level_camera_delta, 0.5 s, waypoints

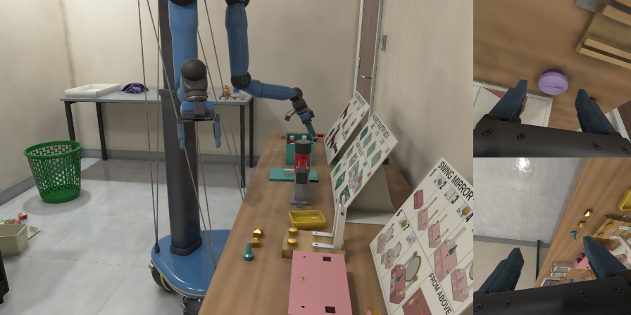R -110 325 1113, 9 90 -42, 97 2 24, 94. L 389 534 2014, 42 91 -2, 5 0 100, 76. Base. Camera 1336, 0 31 95, 100 1 0

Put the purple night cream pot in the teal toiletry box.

R500500500 L500522500499501500500 B500500500
